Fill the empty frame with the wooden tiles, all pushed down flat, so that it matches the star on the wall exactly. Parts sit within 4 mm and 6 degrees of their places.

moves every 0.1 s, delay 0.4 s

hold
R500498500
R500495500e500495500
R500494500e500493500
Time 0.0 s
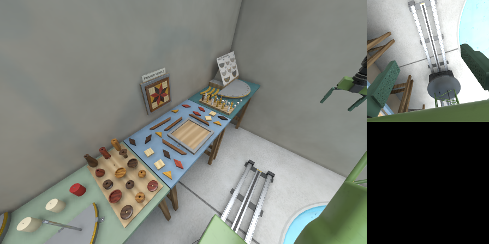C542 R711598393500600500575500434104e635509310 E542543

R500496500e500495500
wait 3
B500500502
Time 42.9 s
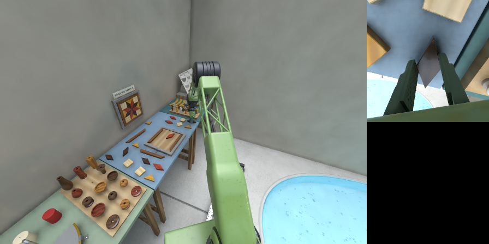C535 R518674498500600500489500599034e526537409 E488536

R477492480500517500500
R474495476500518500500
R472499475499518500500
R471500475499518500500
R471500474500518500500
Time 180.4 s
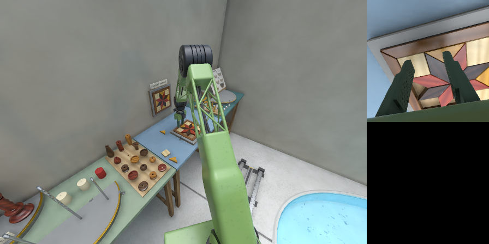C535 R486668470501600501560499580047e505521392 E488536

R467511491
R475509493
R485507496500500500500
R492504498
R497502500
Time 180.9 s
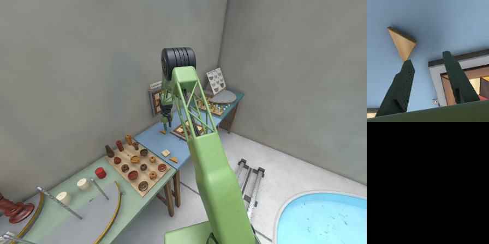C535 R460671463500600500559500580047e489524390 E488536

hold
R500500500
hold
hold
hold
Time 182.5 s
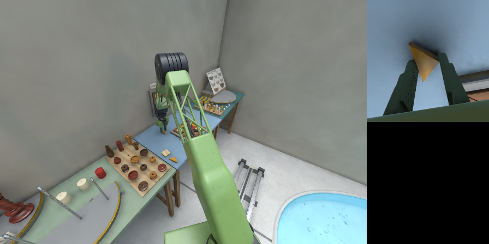C535 R455678462500600501559499580034e485528392 E488536

R500488500
R503482499
R507481499
R514481497
R521484496
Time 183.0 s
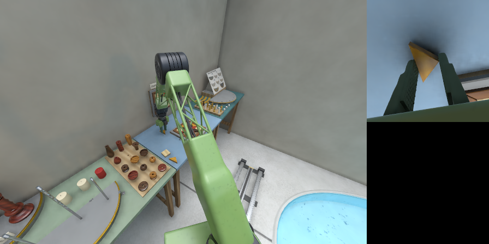C535 R455675462500600501559499580033e486526390 E488536

R529487494
R536492493499500500500
R542496492
R544498492
R545501491
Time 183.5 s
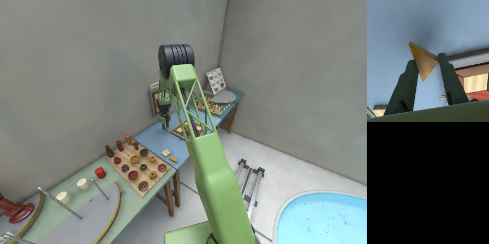C535 R464666460500600501559499581033e493518386 E488536

R545502491500501499500
R542505491
R537507492
R529507494
R521505496
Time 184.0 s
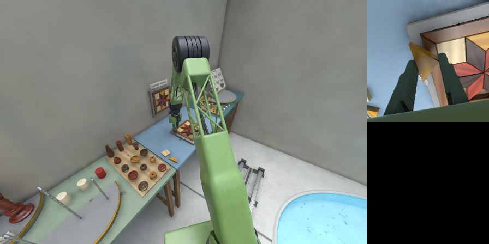C535 R487666455500600500560500580033e507513385 E488536

R513504498
R507503499
hold
hold
hold
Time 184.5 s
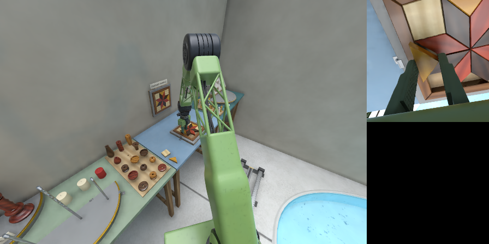C535 R502669452500600500560500580033e515512386 E488536

R500501500
R500502500
R500503500
R500504500
R500505500
R500505500
R500505500
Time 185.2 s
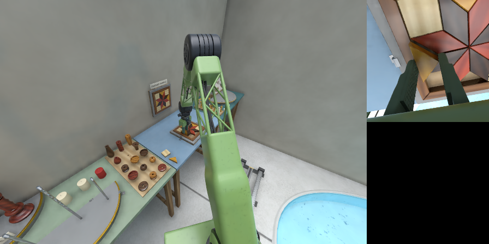C535 R502670452501600500560500580033e516512387 E488536

R500505500
R500504500
R500502500
R500501500500500501510
R500500500500500501505
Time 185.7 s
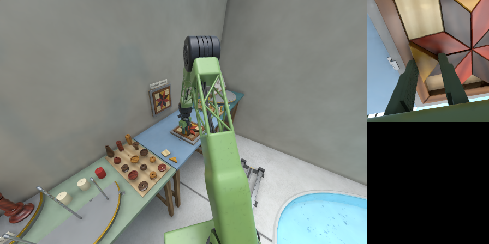C535 R502672452501600500560500580033e515514388 E488536

R500500500500500500500
R500500500
hold
hold
R500500500500500500475
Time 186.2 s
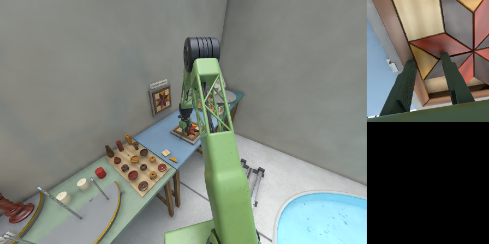C535 R502673452500600500560500580040e515514389 E488536

hold
hold
hold
R500501500
R500503500
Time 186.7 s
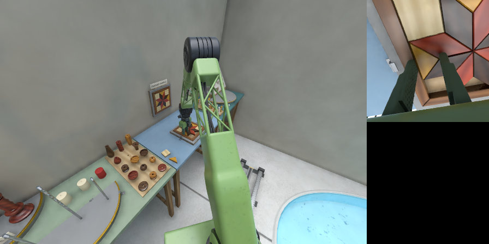C535 R502673452500600500560500580025e515514389 E488536

R500505500
R500505500
hold
hold
R499498500
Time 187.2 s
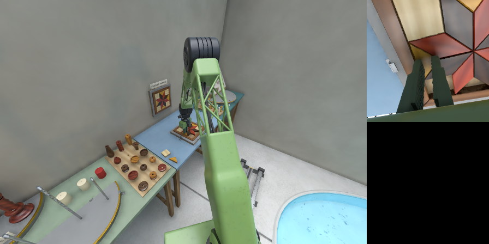C535 R502674452500600500560500580013e515515389 E488536

R499494500
R498490498500501500500
R496487494
R492487487500502500500
R487489481500502500540
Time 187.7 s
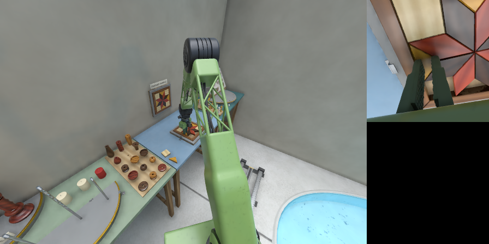C535 R502673452500600500560500580013e515514389 E488536

R481492474500503500540
R477495467500503500540
R474498463500503500540
R472499460500503500500
R471500459500503500500
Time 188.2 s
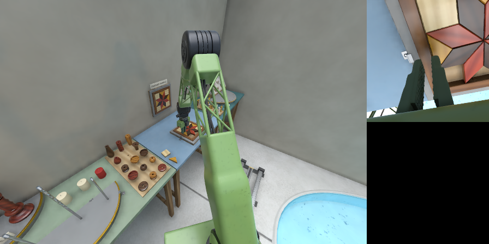C535 R497668444500600500563500578022e512508381 E488536

R471500459499503500500
R472501459499504500500
R472504459500504500500
R474508462500503501500
R477510467499503501500
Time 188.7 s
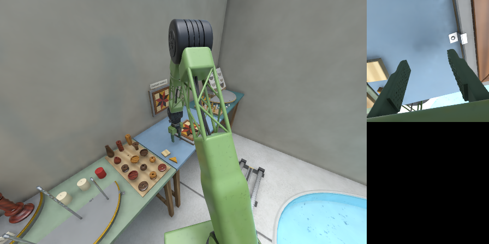C535 R482667423500600501567499574062e501502370 E488536

R483510474499503500500
R487509481500502500500
R492507489
R495505494
hold
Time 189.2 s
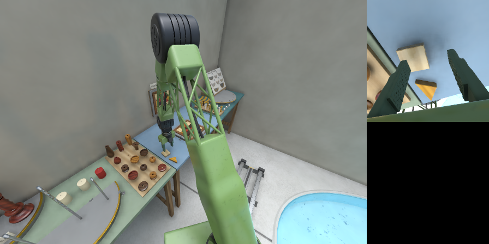C535 R469671404500600500572500569062e490501364 E488536

hold
hold
hold
R500505500500501500500
R500509501
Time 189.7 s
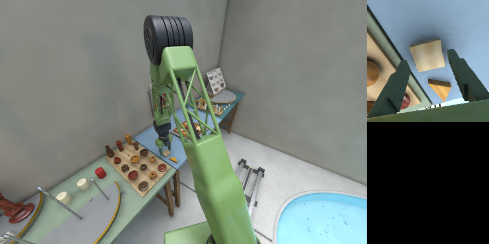C535 R466673400500600500573500569062e487502363 E488536

R500509501
R501506500500500500479
hold
R500502500
hold
hold
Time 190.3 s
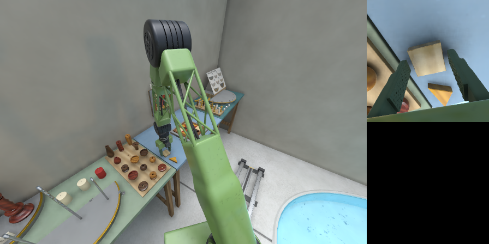C535 R466677401500600500573500568062e485504366 E488536

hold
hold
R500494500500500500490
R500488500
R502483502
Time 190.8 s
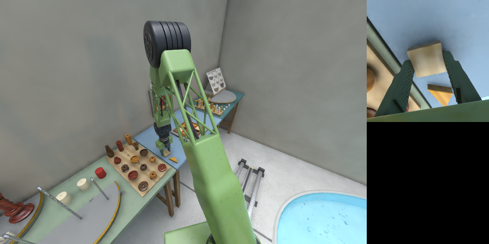C535 R466677400500600501573500568048e485505366 E488536

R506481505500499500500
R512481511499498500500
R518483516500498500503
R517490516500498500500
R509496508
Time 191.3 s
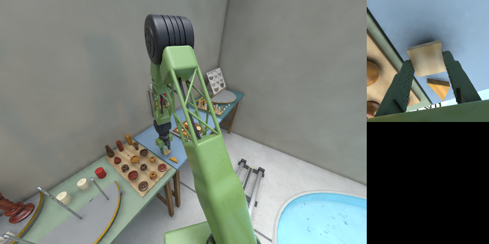C535 R468670401500600500573500568037e489500362 E488536

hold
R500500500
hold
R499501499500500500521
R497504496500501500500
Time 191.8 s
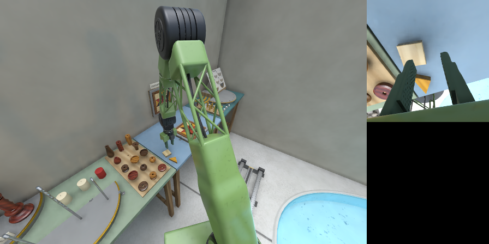C535 R474666407500600500571500570040e495498362 E488536

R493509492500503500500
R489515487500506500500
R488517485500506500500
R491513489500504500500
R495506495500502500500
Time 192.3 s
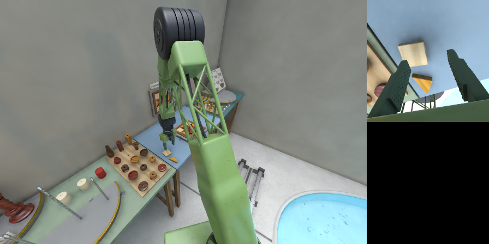C535 R472667405500600500572500569061e493499362 E488536

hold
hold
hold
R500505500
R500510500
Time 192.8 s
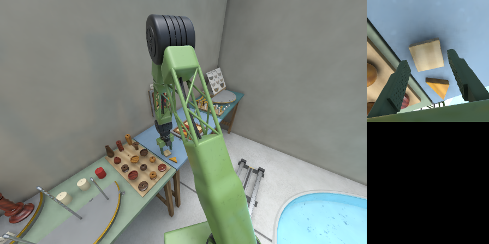C535 R468673401500600500577500564061e488502364 E488536

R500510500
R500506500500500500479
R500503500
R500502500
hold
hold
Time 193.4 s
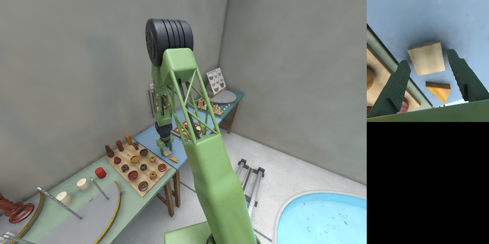C535 R468676401500600500577500564061e487504366 E488536

hold
hold
hold
hold
R500494500
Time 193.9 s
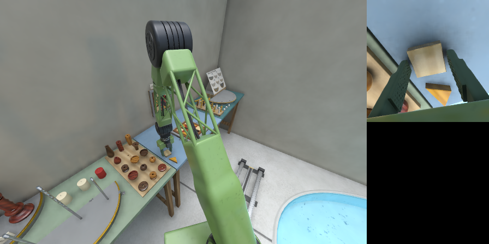C535 R468677401500600500577500564049e487504367 E488536

R500488500500500500490
R503482502
R506481505500499500500
R511482510500498500500
R516484516500497500500
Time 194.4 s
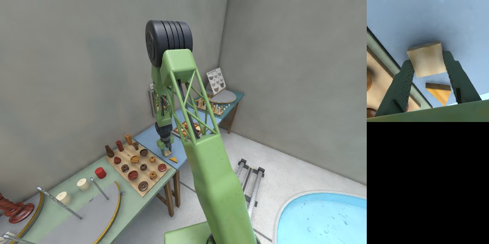C535 R468675401500600500577500564048e488503365 E488536

R524488523500496500500
R530492528500496500500
R534496532500496500500
R537498535500496500500
R538500535500496500500
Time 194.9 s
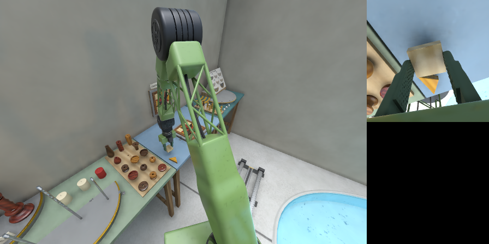C535 R474666406500600500574500567048e497498362 E488536

R538501535501495500500
R537502535501495499500
R537502534500496499500
R534505532500496500500
R531507528501496500500
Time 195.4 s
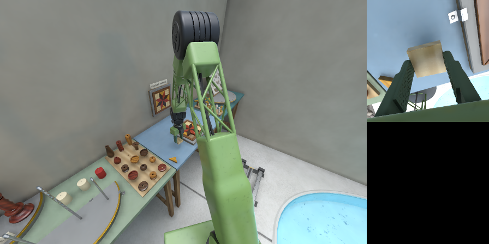C535 R493664424499600500569501573048e511500371 E488536

R524507522501496500500
R517505516500497500500
R510504510500498499500
R505503505
hold
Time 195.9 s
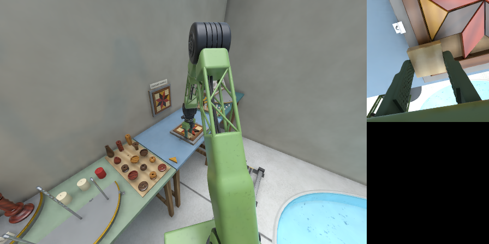C535 R512667441500600500562500578048e522506381 E488536

hold
hold
R500500500
R500501500
R499503500
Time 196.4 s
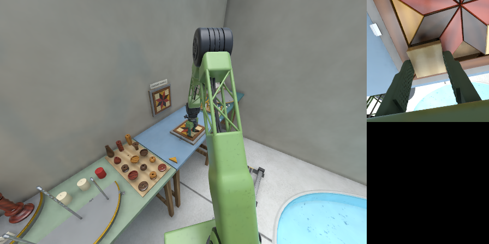C535 R516668445500600500561500580048e524508383 E488536

R499504500
R500505500
R500505500
R500505500
R500505500
R500505500
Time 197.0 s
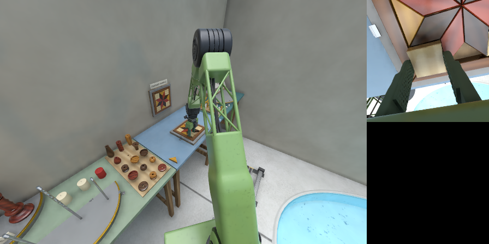C535 R515670445500600500561500580048e524509384 E488536

hold
R500501500500499500510
R500500500500499500505
hold
R500500500500500500468
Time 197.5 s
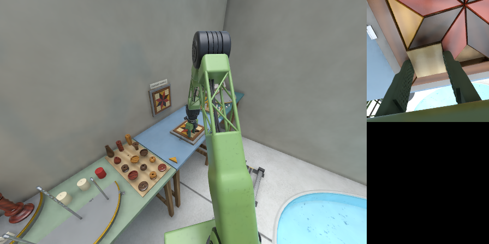C535 R515672445500600500561500580048e523510386 E488536

hold
hold
hold
hold
R500502500
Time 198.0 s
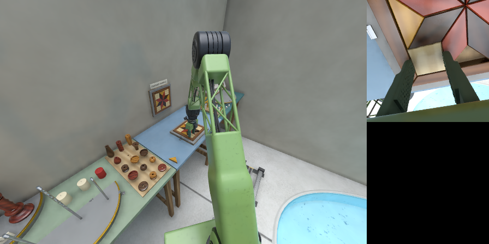C535 R515672445500600500560500580033e523510386 E488536

R500504500
R500505500500501500500
R500504500
hold
R500502500
hold
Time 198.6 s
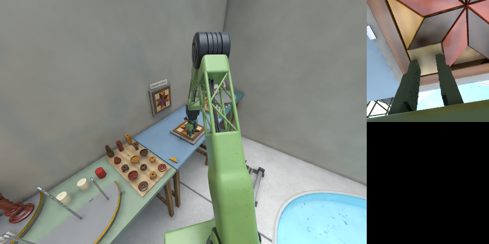C535 R515674445500600500560500580026e523511387 E488536

hold
R500499500
R500495500
R498491497
R496489493500499500500
R492490486500498500500
R488491480500498500521
R483492471500498500500
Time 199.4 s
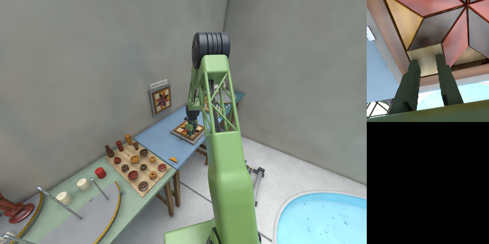C535 R515673445500600500561500580026e523510385 E488536

R480495464500497500500
R477498459500497500500
R475499456500497500500
R474500454500497501500
R474500454499497501500
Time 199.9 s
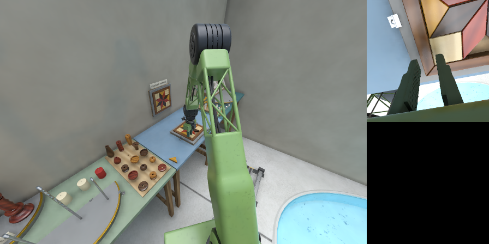C535 R509668434500600500558500582026e518503377 E488536

R474502455499497500500
R474504456
R476507458500498500500
R480509463500497500500
R484511472499497500500
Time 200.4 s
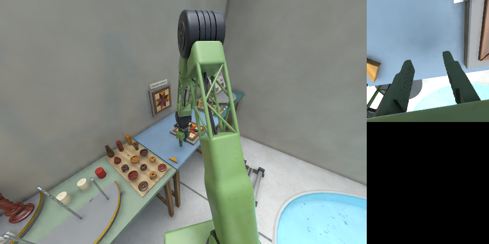C535 R495668409500600500553500585047e507497366 E488536

R488510480499498501500
R493507487
R496504493500499500500
hold
hold
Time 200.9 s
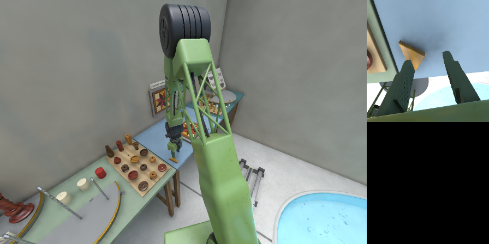C535 R484672390500600500549500587047e497498362 E488536

R500500500
hold
R500501500
R500505500
R500509500
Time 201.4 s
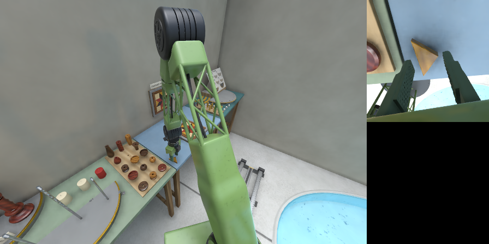C535 R483674387500600500548500588047e495498362 E488536

R500509500
R500506500500500500479
R500504500
hold
hold
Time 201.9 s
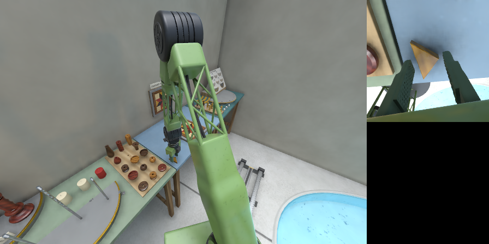C535 R483677387500600500548500588047e494500365 E488536

hold
hold
hold
R500494500500500500490
R500487501
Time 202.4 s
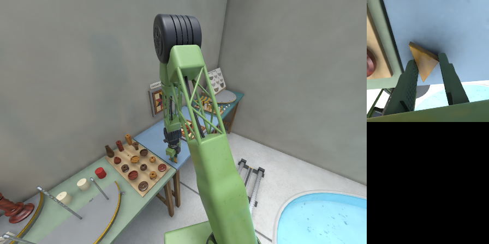C535 R483678387500600500548500588033e493501366 E488536

R501482502500498500500
R503481505500496500500
R507482510500491500500
R511483517500487500500
R515488523500484500500
R518492528500482500500
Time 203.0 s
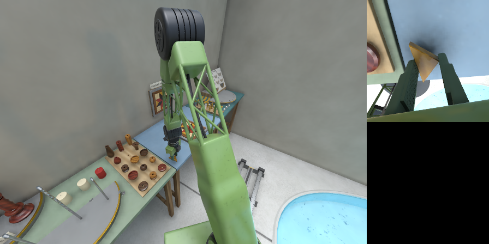C535 R483672388500600500546500589033e497496360 E488536

R520496533500481500500
R522499535500481500500
R523500535500481500500
R523500536501481500500
R523501536501481499500
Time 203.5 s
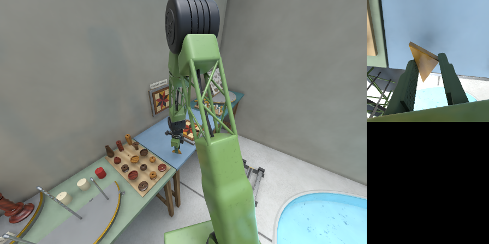C535 R490665400499600500520500598033e507494361 E488536

R523500535501481499500
R522500535500481500500
R522500535500481500500
R522501536501481500500
R523500535501481500500
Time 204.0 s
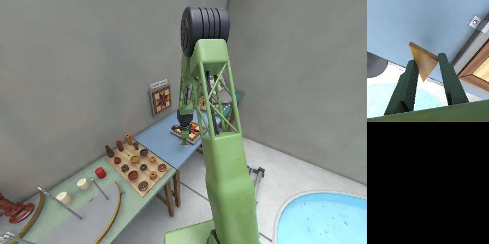C535 R503665419500600500484500599033e516498370 E488536

R523501536500481500500
R522503536500481500500
R521505532501481500500
R519507528501482500500
R514507522500484499500
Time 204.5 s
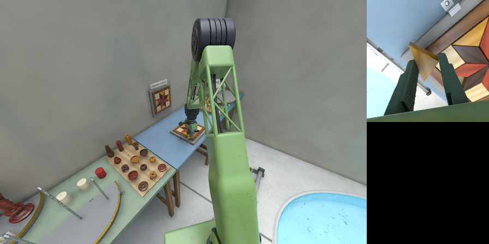C535 R515665438499600500450500587033e525504379 E488536

R510506517500486499500
R506504510501491500500
R503502505501496500500
R501501501
hold
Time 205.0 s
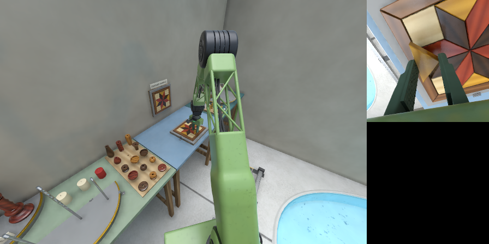C535 R525668453500600499424501565033e530511387 E488536

hold
hold
hold
R500501501
R500503501
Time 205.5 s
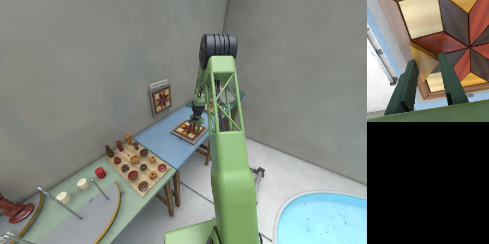C535 R526669456500600500420500561033e531512388 E488536

R500504500
R500504500
R500505500500499500500
R500506500
R500505500
R500504500
R500503500
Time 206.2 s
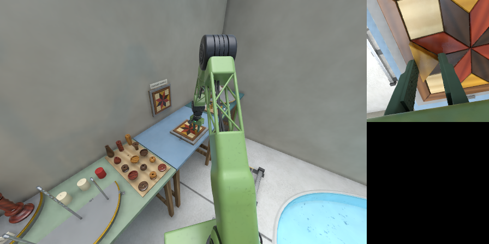C535 R526671456500600500420500560033e531513390 E488536

R500501500500500500510
R500500500500500500505
hold
hold
R500500500500500500475
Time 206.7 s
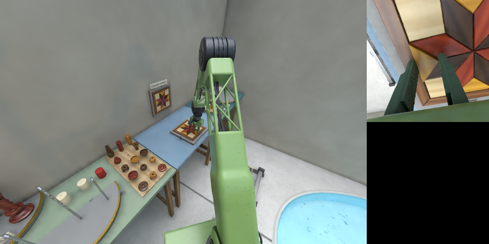C535 R526673456500600500420500560033e531514391 E488536

hold
hold
hold
hold
R500502500
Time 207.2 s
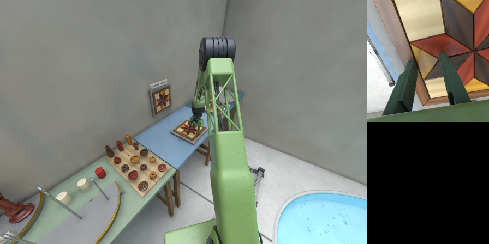C535 R526673456500600500420500560025e531514391 E488536

R500504500
R500505500500501500500
R499504500
hold
R500502500
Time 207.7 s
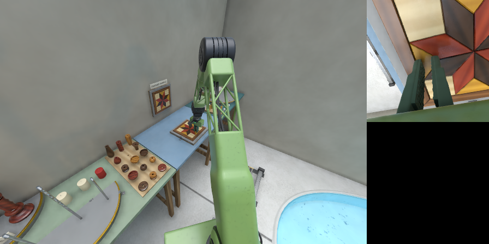C535 R526674456500600500420500560013e531515391 E488536

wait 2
R500497500
R501491500
R502482498
R505474496500500500540
R510468492500500500540
R515464489500500500540
